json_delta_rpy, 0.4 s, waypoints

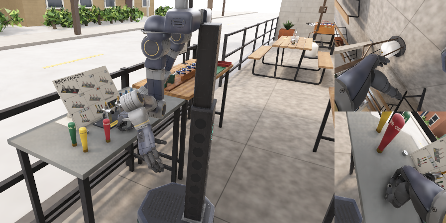R 297 107 0, -2 -2 -100, 84 55 -3, 3, tips 18 33 106, 18 58 108, 7 45 64, -10 42 58, -22 41 52. L -28 463 138, -58 -43 -69, 5 -87 50, 96, tips 15 12 123, 21 -106 124, 4 -106 125, -13 -107 122, -28 -104 102. Base. Camera -269 1202 682, 26 -87 -42, -96 -30 3

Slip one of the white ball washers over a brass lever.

{"right": {"position": {"x": 81.8, "y": -29.4, "z": 112.7}, "rotation": {"roll": 0.0, "pitch": 0.0, "yaw": -0.5}, "grip": 0.00, "thumb": {"thumb_x": -0.2, "thumb_y": 1.9, "thumb_z": -1.5}, "index": {"index_x": 1.1, "index_y": -4.3, "index_z": -1.6}, "middle": {"middle_x": 0.0, "middle_y": 0.0, "middle_z": -0.1}, "ring": {"ring_x": 0.6, "ring_y": -0.4, "ring_z": 0.1}, "little": {"little_x": 0.5, "little_y": 0.0, "little_z": -0.1}}, "left": {"position": {"x": -0.1, "y": 0.0, "z": 0.1}, "rotation": {"roll": 0.1, "pitch": 0.0, "yaw": 0.0}}, "base": {"forward": -0.1, "left": -0.1, "turn_left": 0.0}}
